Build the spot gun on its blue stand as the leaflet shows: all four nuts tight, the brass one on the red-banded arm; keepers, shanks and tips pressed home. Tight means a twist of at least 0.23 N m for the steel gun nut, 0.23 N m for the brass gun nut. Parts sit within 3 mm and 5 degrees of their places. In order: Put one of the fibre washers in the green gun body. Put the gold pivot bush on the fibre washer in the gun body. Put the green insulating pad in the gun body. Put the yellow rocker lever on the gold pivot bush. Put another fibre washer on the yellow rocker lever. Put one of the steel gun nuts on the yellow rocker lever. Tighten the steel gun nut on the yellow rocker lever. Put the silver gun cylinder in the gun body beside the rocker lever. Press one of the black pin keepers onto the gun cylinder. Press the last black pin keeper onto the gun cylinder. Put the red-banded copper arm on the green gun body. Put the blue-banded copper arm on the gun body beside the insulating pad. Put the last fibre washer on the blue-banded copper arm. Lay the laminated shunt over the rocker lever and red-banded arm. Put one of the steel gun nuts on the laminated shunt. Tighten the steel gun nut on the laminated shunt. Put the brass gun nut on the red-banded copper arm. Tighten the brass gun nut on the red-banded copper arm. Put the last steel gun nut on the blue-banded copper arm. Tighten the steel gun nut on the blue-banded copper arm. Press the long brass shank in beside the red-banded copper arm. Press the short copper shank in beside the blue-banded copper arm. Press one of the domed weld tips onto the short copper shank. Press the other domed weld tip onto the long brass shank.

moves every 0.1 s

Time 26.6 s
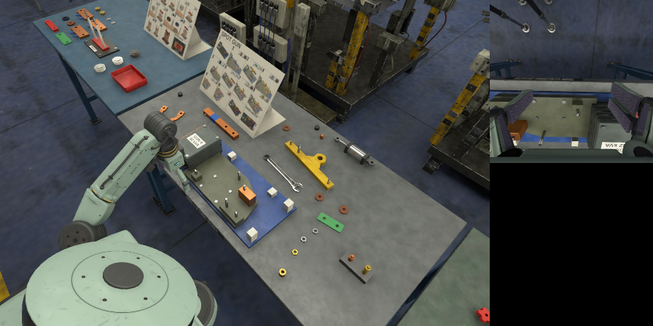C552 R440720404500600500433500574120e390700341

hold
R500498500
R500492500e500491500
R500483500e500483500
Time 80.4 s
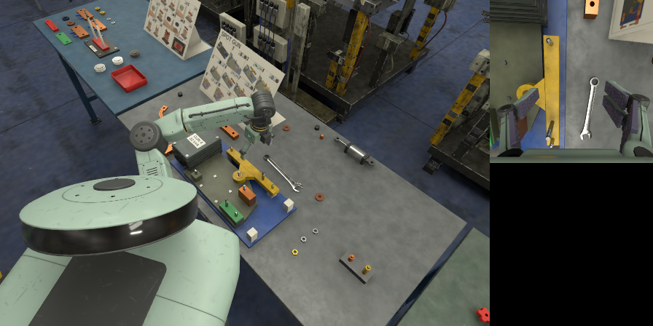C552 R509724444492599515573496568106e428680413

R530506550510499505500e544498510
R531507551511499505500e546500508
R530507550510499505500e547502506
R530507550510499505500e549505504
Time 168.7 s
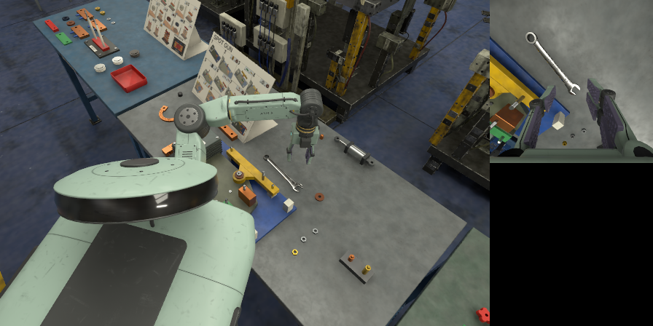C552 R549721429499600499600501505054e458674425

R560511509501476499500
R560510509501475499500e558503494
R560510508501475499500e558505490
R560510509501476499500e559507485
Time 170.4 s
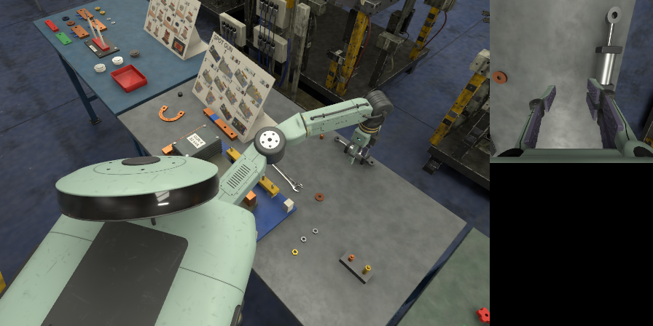C552 R602728439500600501574499567054e518684411

R501503503 B544495500
B545494500
B536495500
B521497500
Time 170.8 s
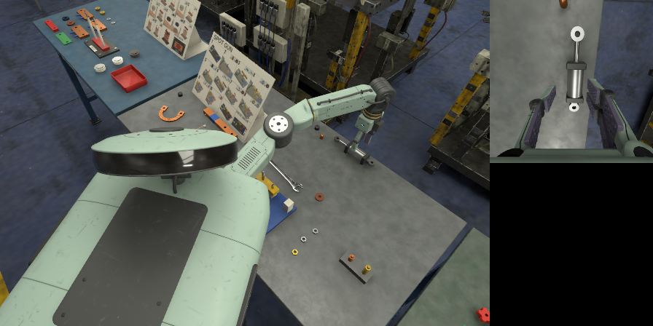C552 R609730455500600500574500567054e525684428

hold
hold
hold
hold
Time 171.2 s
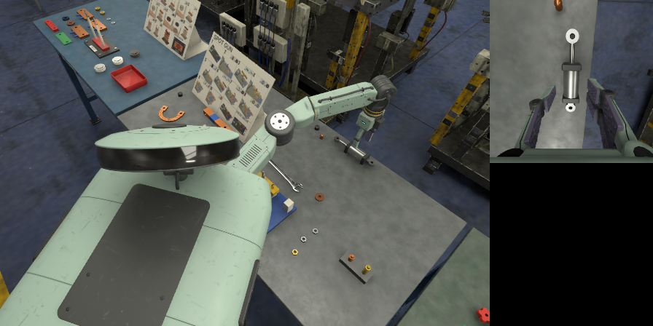C552 R610729457500600500574500567054e526684429

hold
hold
hold
hold
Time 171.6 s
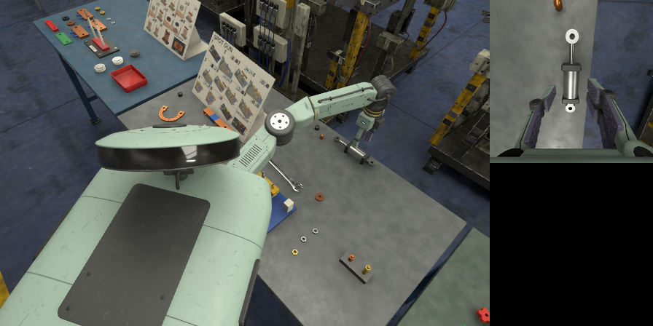C552 R610729458500600500574500567054e526684429

R501513499
R502525497500501500500
R503531497
R503527497500501500500
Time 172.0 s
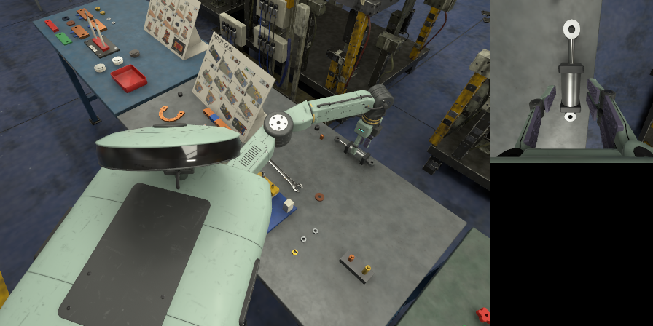C552 R611739457500600500575500567054e525688431

R502521497500501500500
R501515498
R500508500
hold
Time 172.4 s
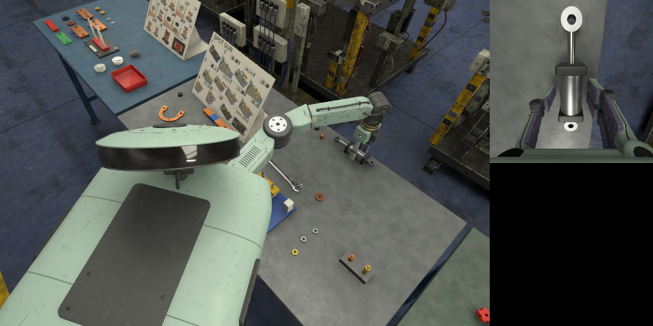C552 R611745456500600500575500566054e525692432

R500500500
hold
R500500500500501500472
hold
hold
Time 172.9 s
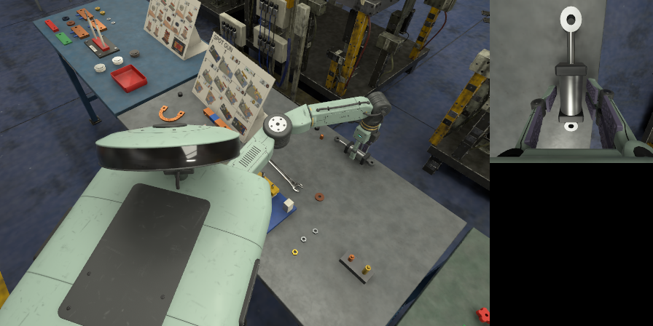C552 R611745456500600500576500565048e524692433

hold
hold
hold
hold
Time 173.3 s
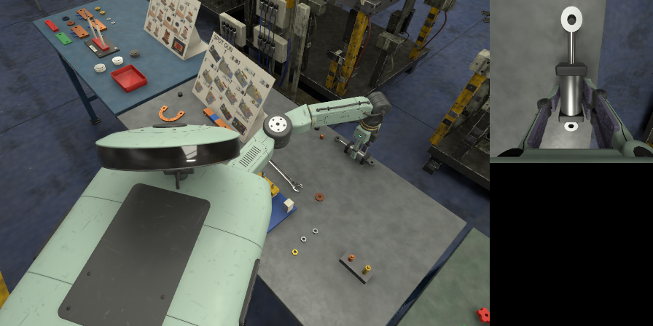C552 R611745456500600500576500565037e524692433

hold
R499498500
R491492499e489491506
R479484498e476484513
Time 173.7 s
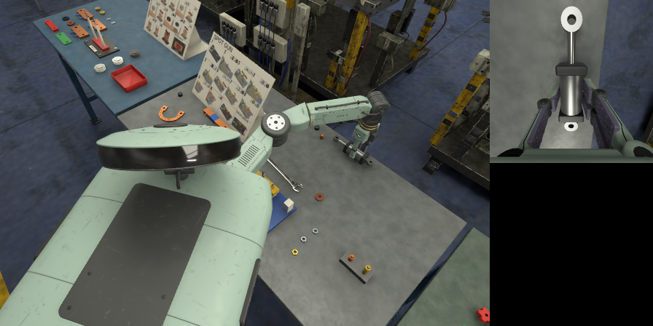C552 R609743456500600500576500565037e523690434

R463480495e458482522
R451482493499501500500e446482525
R443485492499508500500e440482523
R439487491499516501500e439486518
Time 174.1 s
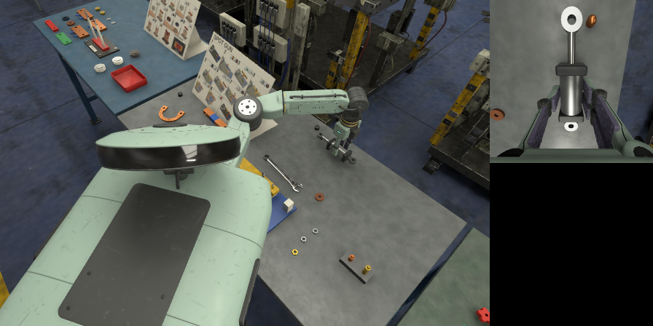C552 R588737453501600501581499559037e500682443

R439488490499522501500e440491514
R439488491499525501500e440493510
R439489491499526501500e442494505
R439489491499526501500e442499502
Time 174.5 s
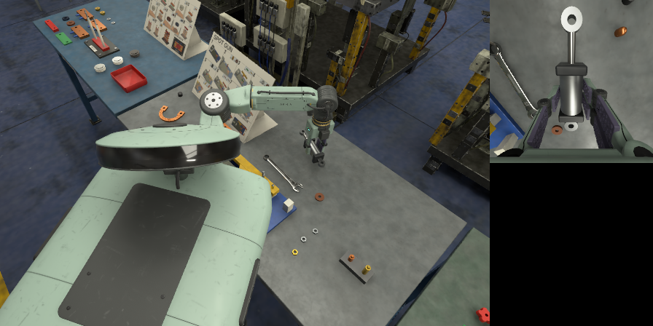C552 R561732449501600501597499526037e474679448

R439489491499526501500e443503499
R440490492499525501500e444504495
R439490492500526501500e443506492
R440489491500526501500e445509489
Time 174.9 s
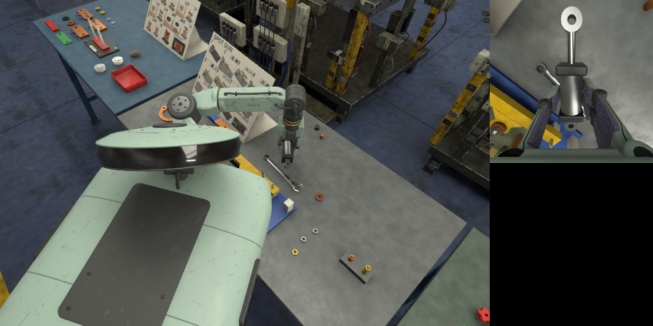C552 R538729445501600501600499493037e448681445

R440489491499526501500e447513486
R438489492499526501500e444505477
R439489492499526501500e444498470
R439489491500526501500e444494462
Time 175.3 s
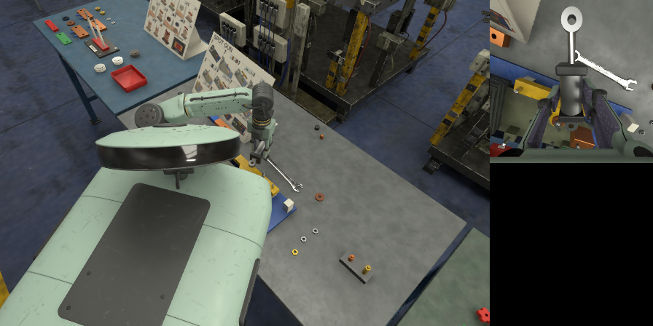C552 R509724441501600500588499452037e424683436

R440490492500526501500e447497458
R439490492499525501500e449501454
R439491492499519501500e453505451
R443494492500512501500e458504448
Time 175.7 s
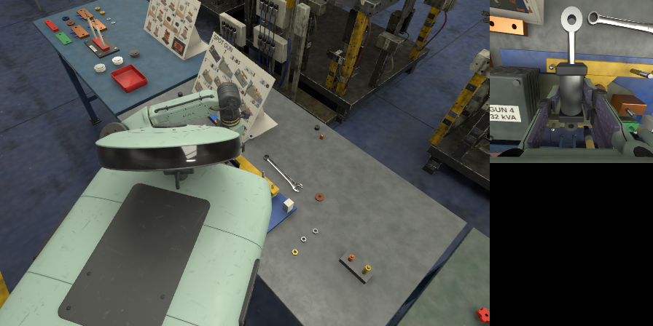C552 R483721437500600500568500427037e401684416

R449499493500506501500e466510454
R457504494499502500500e474518464
R471511496e484519477
R485515498e490515487
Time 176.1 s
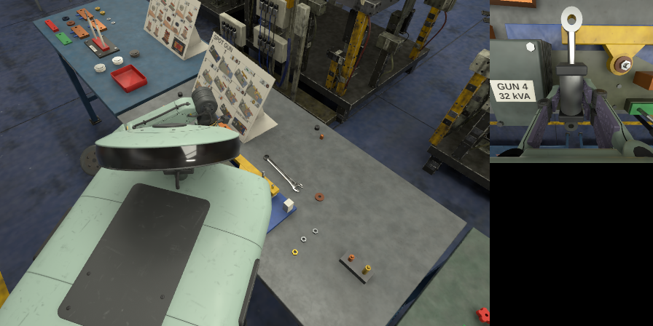C552 R468723435501600500566499425037e389691399

R495510500
R498503500
hold
hold
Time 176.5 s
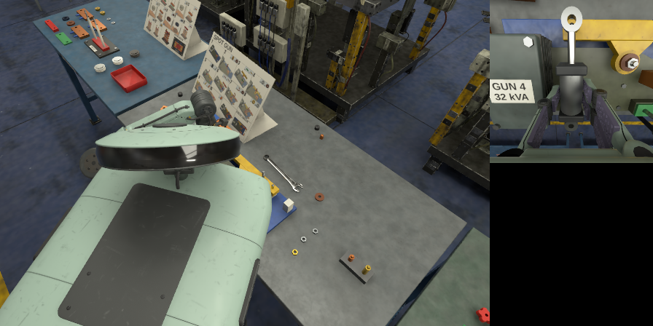C552 R466726434500600500566500425037e388693398

hold
R500501500
R500503499501501500500
R500505499
R500505499501500499500
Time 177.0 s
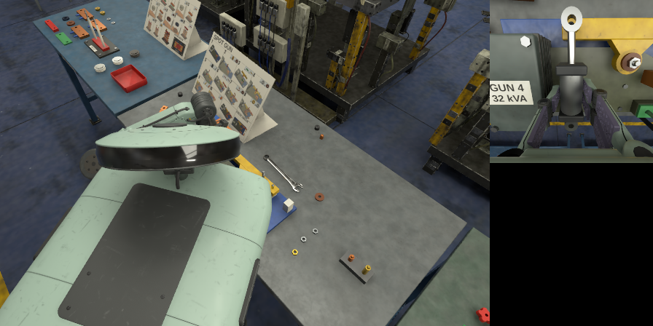C552 R466728434500600501565501424037e388694398

R500505500
R500504500
R500504500
R500505500
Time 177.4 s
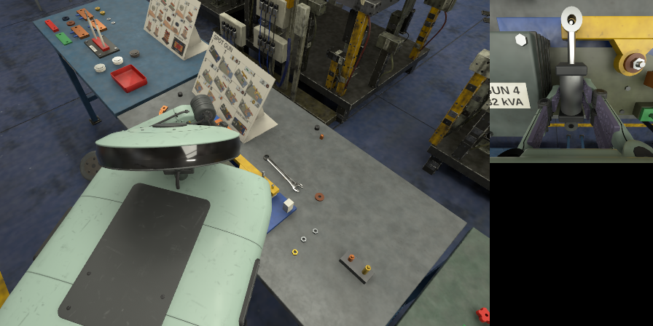C552 R466730434501600501565500424037e388696397

R500505500
R500505500
R500504500e499500498
R500504500
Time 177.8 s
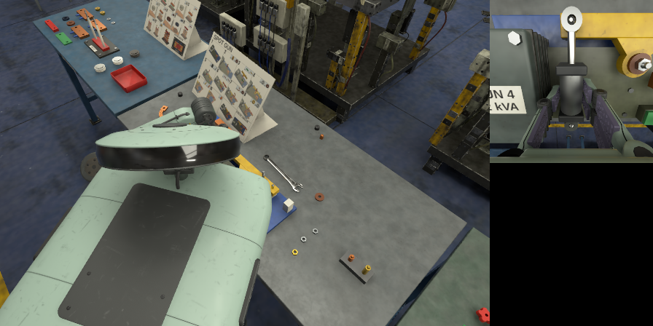C552 R466733434501600501565500424037e387698397

R499504500
R500505500
R500504500
hold
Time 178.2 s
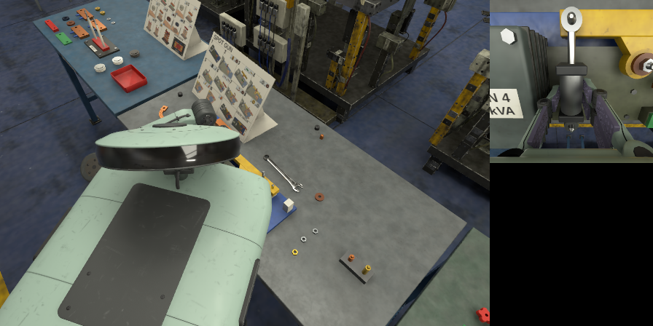C552 R466735434500600501565500424037e387698397

hold
R500501500500500500514
R500500501500500500511
hold
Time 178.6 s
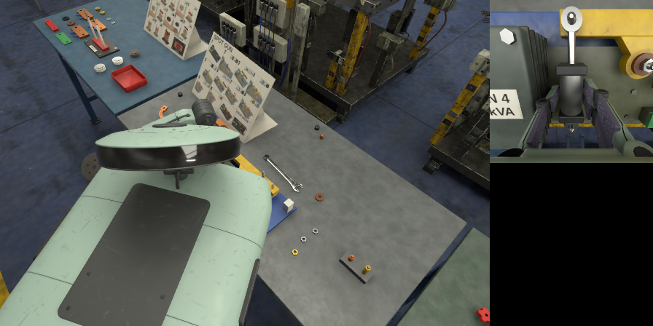C552 R466735434500600500565500424044e387699397

R501497500
R501486500
R505473501500499500500e504481504
R518465504500497500500e514467515
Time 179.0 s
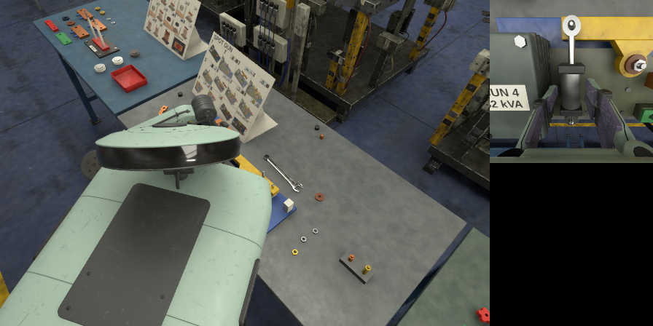C552 R467729435501600501566500425048e388695398

R534465508500495500500e524461528
R548473511500495500500e534461538
R556484513500495500500e540466541
R561491514500495500500e546469541
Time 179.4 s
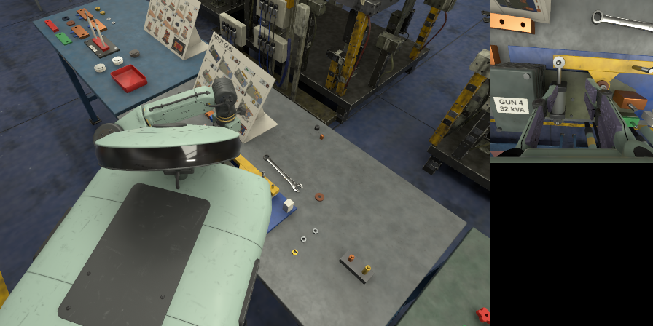C552 R486717439500600501571500430048e402678413

R560497514500495499500e548475537
R559500516500495499500e550493542
R560502519500495499500e554501543
R559506522501494499500e554499534
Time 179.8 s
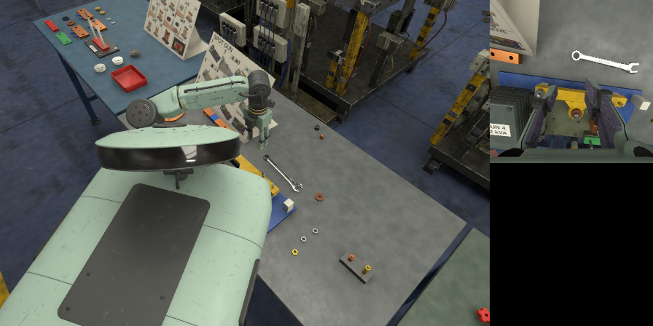C552 R512716446500600500576500435048e424672431

R557507525501494499500e553496526
R556508529501495499500e555510528
R554510533501495499500e554518527
R550513535501495499500e552515520
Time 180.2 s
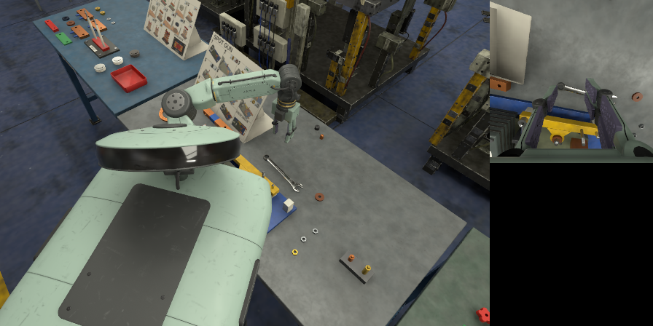C552 R536719459500600500581500442048e448675443

R547513537501495500500e551510513
R546514539501495500500e551510509
R545516542501495499500e552512507
R543518543501495499500e552514503
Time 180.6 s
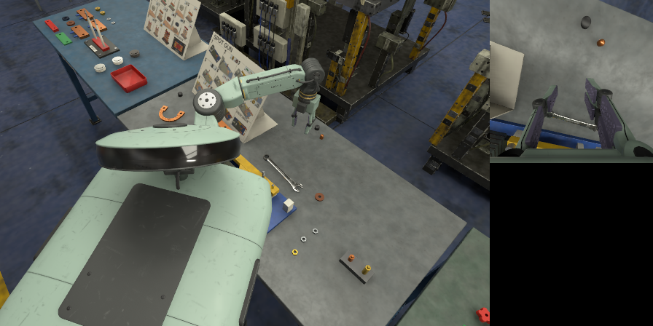C552 R556724475500600499586500448048e471679448

R541519542501494499500e555515500
R537518537502495500500e553515496
R531517532502496500500e549511492
R522517524e537509492
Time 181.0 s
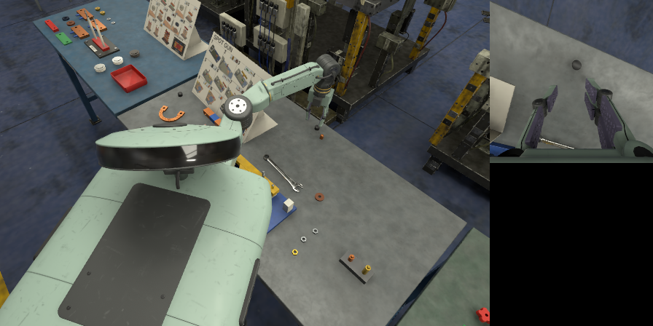C552 R570731489500600499589500454048e495685446

R514516516
R506511509502499500500
R502505504
hold
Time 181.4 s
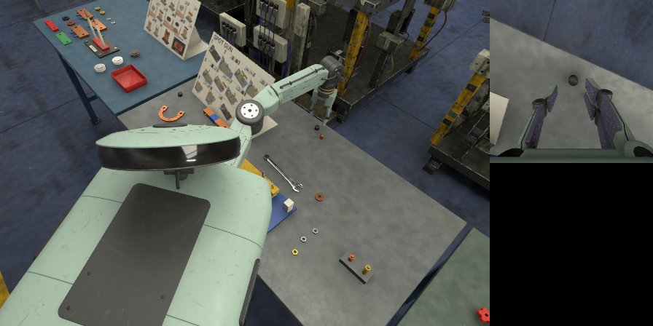C552 R576736495500600500590500456048e502688444

hold
hold
hold
R501510500500500500487
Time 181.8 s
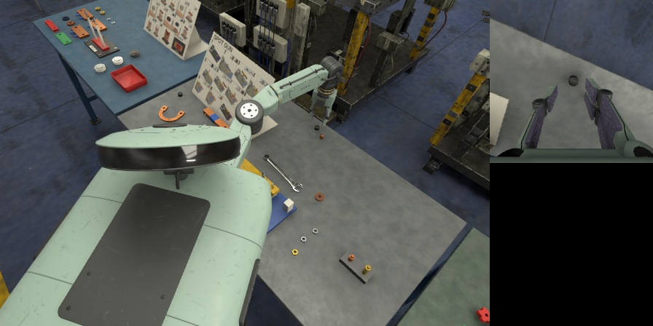C552 R576736495500600501590500456048e502688444

R503519501
R503521501499500500500
R502518500
R501515500
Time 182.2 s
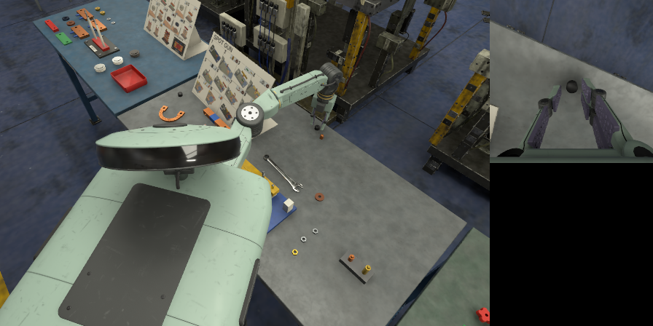C552 R577744495500600500590500456035e502692445

R501512501
R501507500
hold
hold
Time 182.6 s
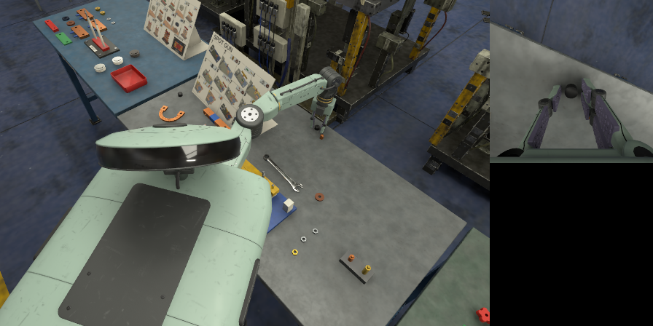C552 R577747495500600500590500456035e502694446

hold
R500500500500500499475
hold
hold
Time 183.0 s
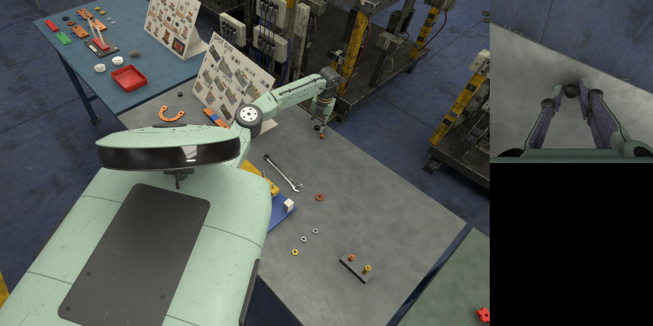C552 R577747495501600500590499456025e501694446

hold
hold
hold
hold
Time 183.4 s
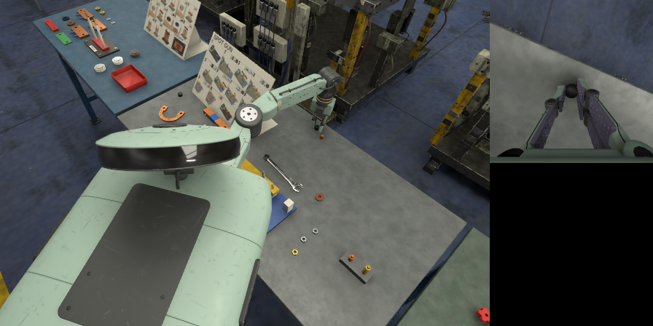C552 R577747495501600500590499456020e501694446

hold
R496495498
R489487495500501500500e484488503
R476481490500503500500e468483507
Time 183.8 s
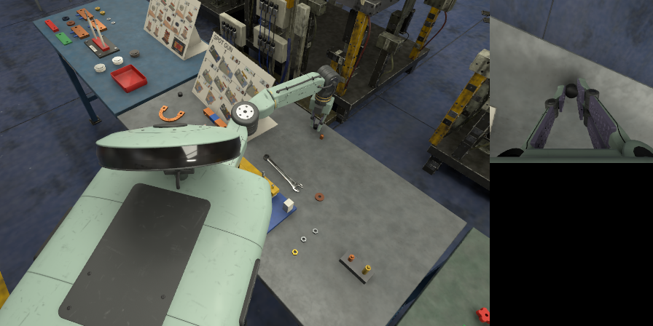C552 R574744494501600500589500455019e498692447

R463480483499504500500e450481508
R454481478499505500500
R449482475499506501500
R448484475498506501500
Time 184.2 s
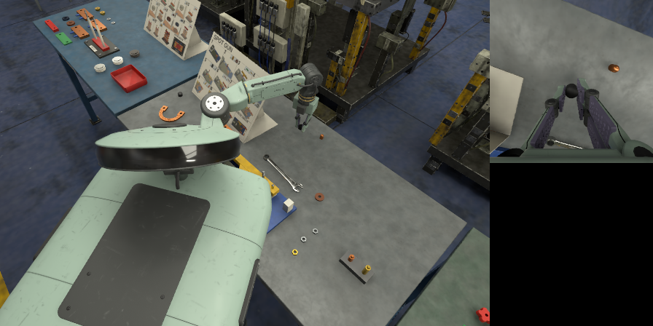C552 R554736484501600501585500448019e473684449

R447485475498505501500e443488494
R447484475499506501500e444487489
R446484474499506501500e445489486
R447485475498506501500e447492483
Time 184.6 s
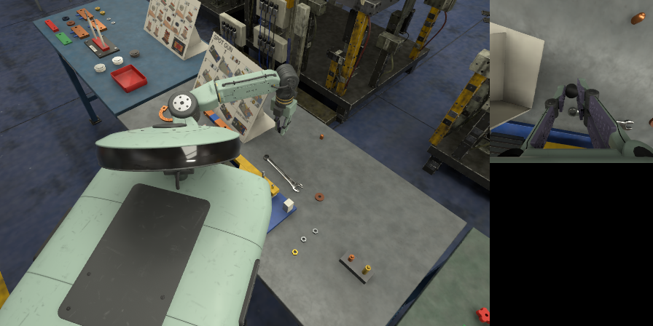C552 R531729473501600501581500441019e448679445

R447485475498506501500e449494480
R447485475499506501500e450496477
R447485475499506500500e451498474
R447486475499506500500e452501471
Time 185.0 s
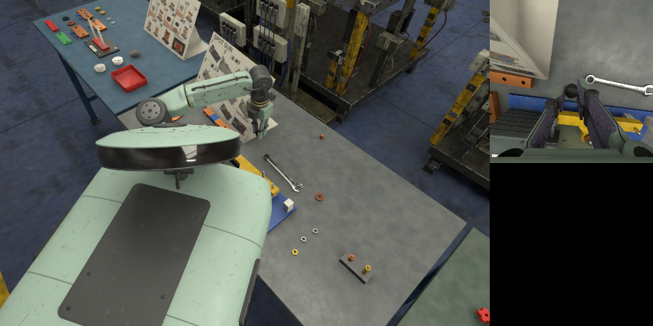C552 R511723463501600501576500435019e426677435

R447489475499505501500e456504470
R451493477499505501500e460507470
R458497480499505501500e466509473
R468505485499504501500e474511479
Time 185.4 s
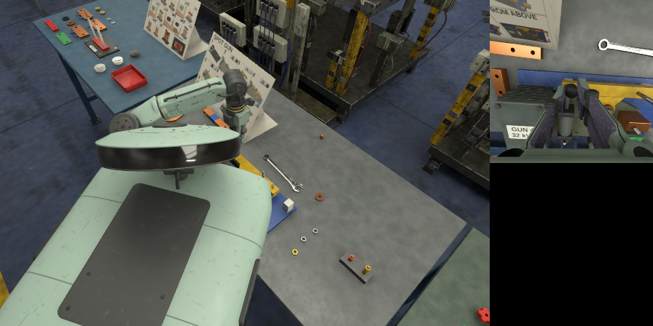C552 R490720453501600501571500429019e408680421

R481513491e484512488
R491514496499501500500e492510495
R497507499499501500500
hold
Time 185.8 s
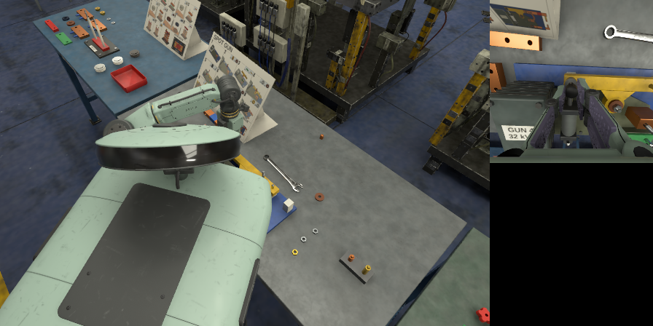C552 R485725451500600499569499427019e403684418

hold
hold
R500502500
R500505500
R500506500
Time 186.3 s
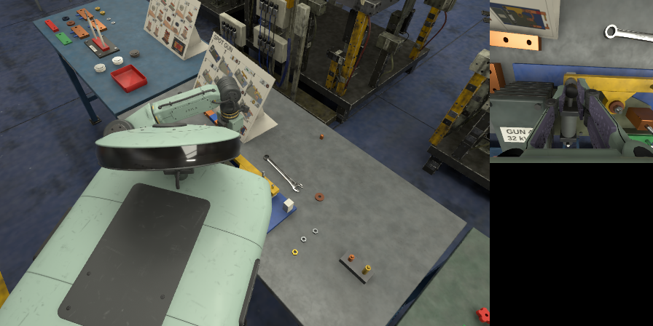C552 R485726451500600499569499428019e403684418

R500506500
R499506500501500501500
R500505500
R500505500500500500500
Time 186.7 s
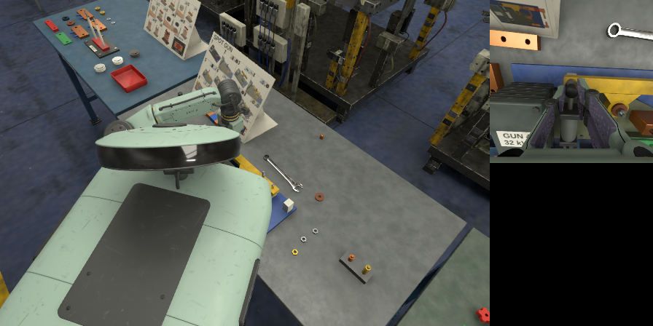C552 R485728451499600500569501428019e403685418

R500506500
R500506500
R500505500
R500504500
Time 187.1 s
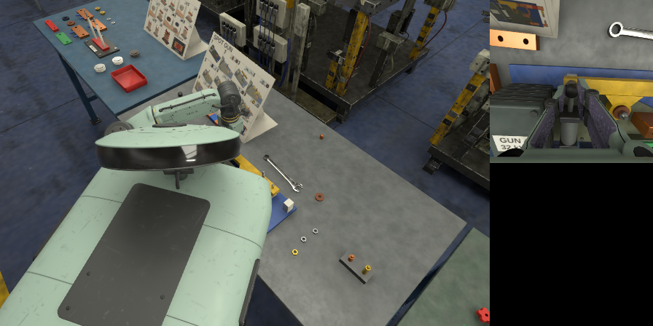C552 R485730451500600500569500428019e403687418

hold
hold
R500501500e501497499
R500499500e501496499
hold
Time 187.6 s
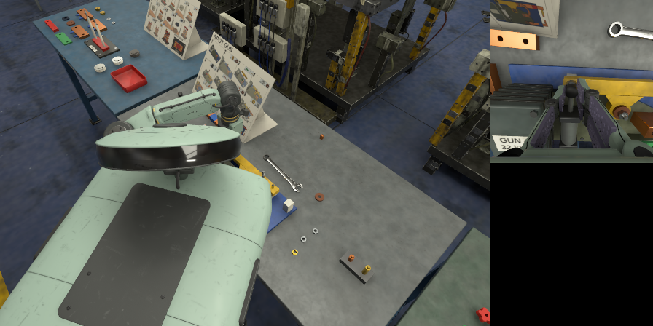C552 R485730451500600500569500428019e403686418

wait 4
R500499500500500500516
R500500500
hold
R501498501
R501489502500499501500
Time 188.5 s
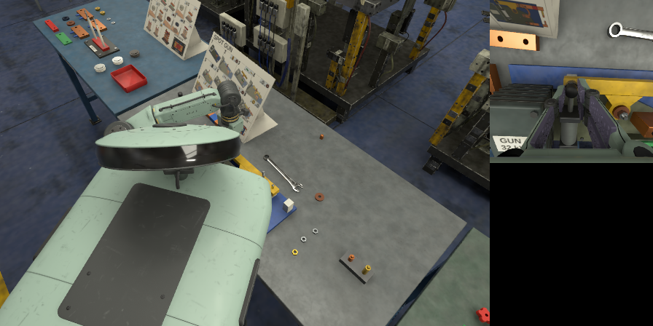C552 R485729451500600500569500428022e403686418

R502478506500497500500
R505473517500494500500e512482505
R508472529500490500500e519479510
R511474539500488500500e525480515
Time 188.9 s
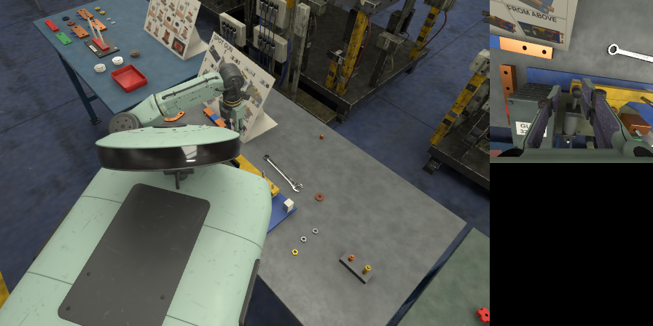C552 R488718460500600499577500436036e408679421

R513478543500487500500e528484518
R514480547501486500500e531486520
R513483545501487500500e531489519
R511486540501490500500e529490516
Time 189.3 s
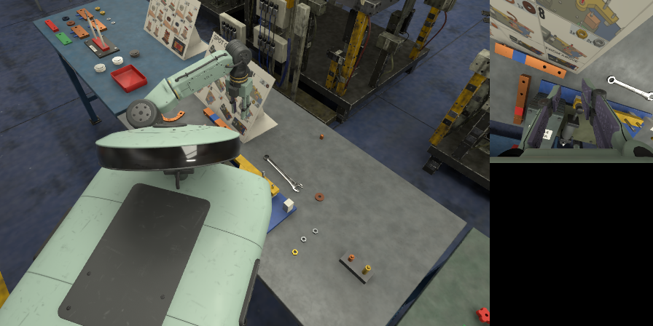C552 R493709480500600499588499452036e421673429

R509491531501494501500
R505495518
R502499506501499500500
hold
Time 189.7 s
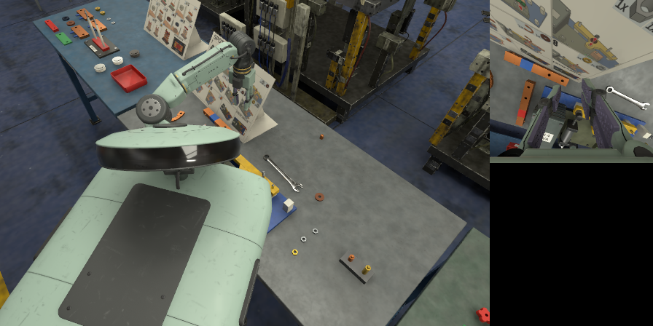C552 R495707486500600499590500456036e427672433

hold
hold
B500502500
B500506500
B500511500
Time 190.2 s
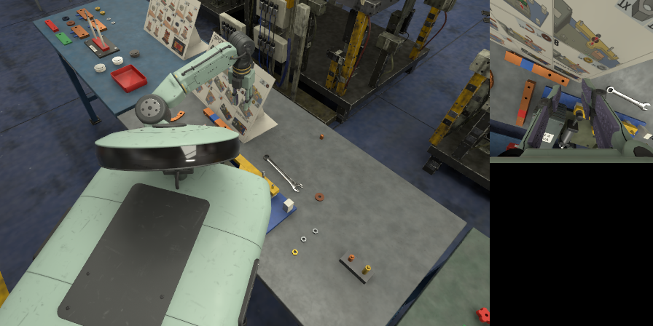C552 R494707486500600500590500456036e426672433

B500516500
B500520500
B500524500
B500527500
